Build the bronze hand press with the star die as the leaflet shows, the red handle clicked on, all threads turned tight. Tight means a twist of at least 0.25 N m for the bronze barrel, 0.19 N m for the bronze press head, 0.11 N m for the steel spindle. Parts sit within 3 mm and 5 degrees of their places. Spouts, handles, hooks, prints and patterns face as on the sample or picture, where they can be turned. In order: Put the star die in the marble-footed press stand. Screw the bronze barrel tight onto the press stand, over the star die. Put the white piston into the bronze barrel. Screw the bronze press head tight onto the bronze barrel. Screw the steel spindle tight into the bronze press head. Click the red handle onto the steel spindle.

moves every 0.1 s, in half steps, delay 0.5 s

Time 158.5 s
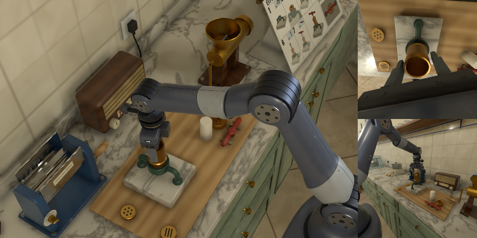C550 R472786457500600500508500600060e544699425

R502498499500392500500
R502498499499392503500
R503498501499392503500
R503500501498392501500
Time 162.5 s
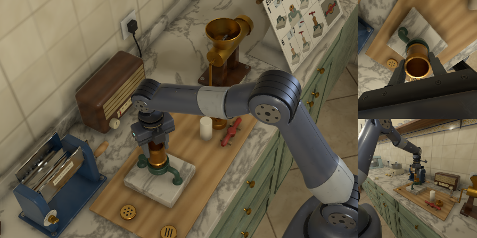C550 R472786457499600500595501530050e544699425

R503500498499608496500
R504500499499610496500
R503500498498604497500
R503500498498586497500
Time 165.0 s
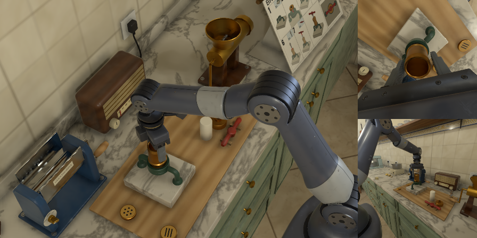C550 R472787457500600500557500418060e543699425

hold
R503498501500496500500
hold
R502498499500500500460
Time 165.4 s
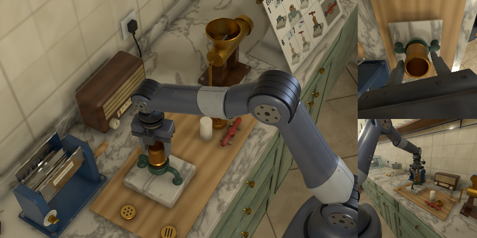C550 R472786457500600500599500484060e544699425

R502498499500500500460
R503498501500500500460
R503498501500500500490
R504498499500512500490
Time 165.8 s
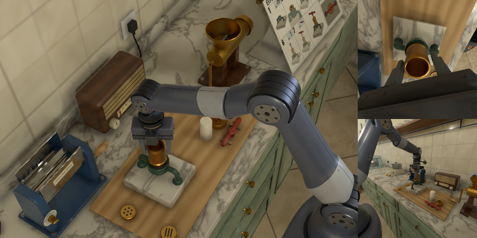C550 R472786457500600500600500494060e543699425

R504500499499530498490
R504500499499548498500
R504500499499566498500
R504500499501576497500
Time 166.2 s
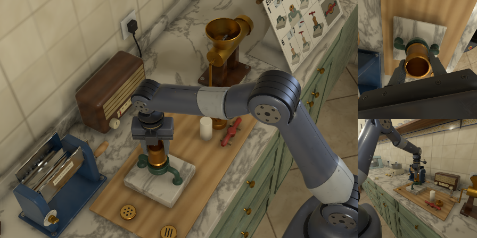C550 R472786457500600500600500494050e544699425

R504500499501580497500
R504500499501576497500
R504500499501568497500
R504500499501554497500
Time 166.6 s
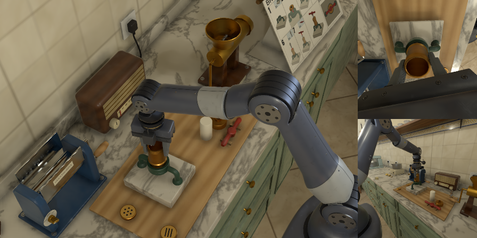C550 R472786457499600500594501467050e544699425

R504500499499540498500
R504498499499526498500
R504500499499518498500
R504500499499512498500
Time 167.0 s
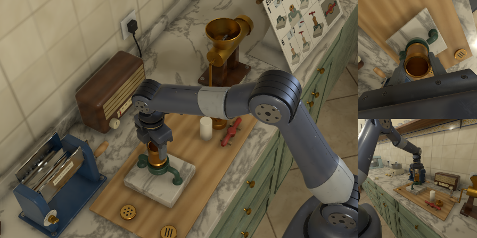C550 R472787457499600500561501421050e544699425

hold
R503498501500500500500
hold
hold
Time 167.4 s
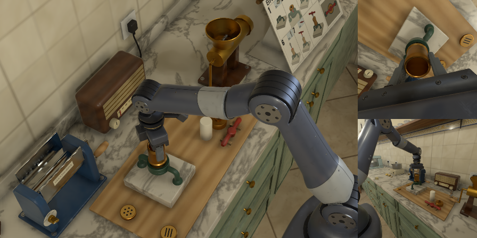C550 R472787457499600501538501408050e544699425

hold
hold
R503498501500500500510
hold
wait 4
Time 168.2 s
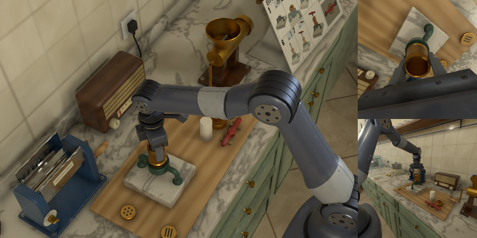C550 R472787457499600501537501407050e544699425

R502488499500494500500
R503472501500484500500
R503450501501472502500
R507434503502460503500
R517436515507452510500
R531450532512448518497
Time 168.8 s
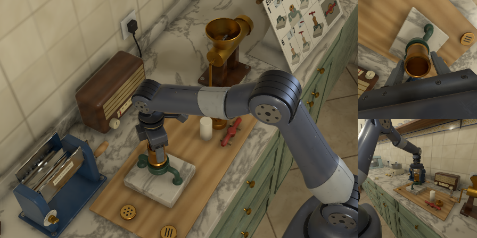C550 R472786457499600501537501407060e544699425

R543474546521446527500
R549496554529442528500
R554512558537438523500
R554522558540436516500
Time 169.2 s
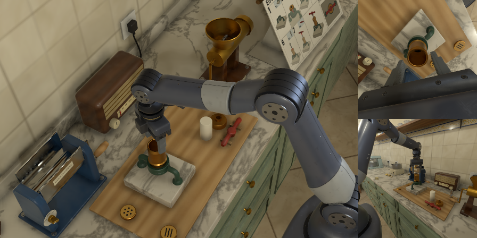C550 R473775457497600502559504419060e547696423

R557530558537434501500
R561536557535434488500
R562544559534432479500
R561548557532434473500
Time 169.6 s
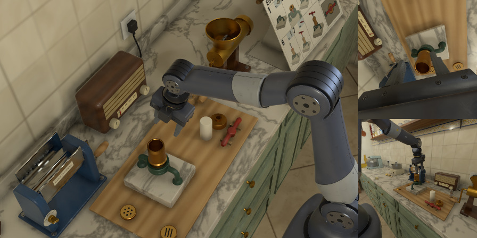C550 R483772469473595517586532460057e566687419

R560554556530436472500
R553554553526442477500
R543550546519454482500
R531544535513466487500
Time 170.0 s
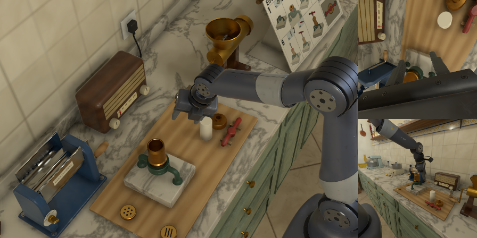C550 R496780482467591526594530515057e571686420

R515530521509478492500
R506518513504486495500
R503510505
hold
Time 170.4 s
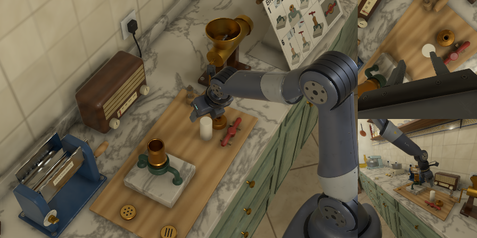C550 R507792493471591531582507557057e570688427

hold
hold
hold
hold
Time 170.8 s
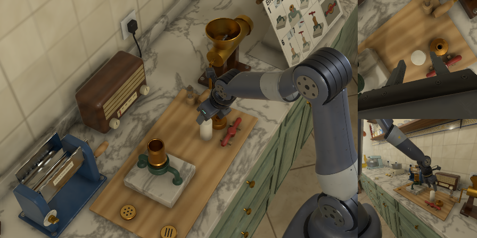C550 R509797497472591531574501567057e568689431

hold
R499500498
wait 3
R499510503
R497520507
R494528509
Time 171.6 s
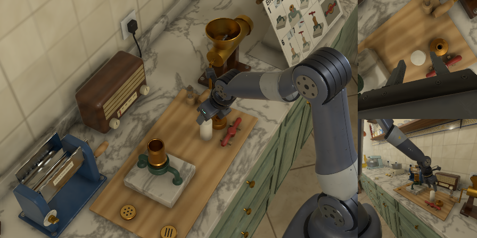C550 R509797496472591531575501567057e568689431

R492528510
R495522506
R498512504
R500506500
hold
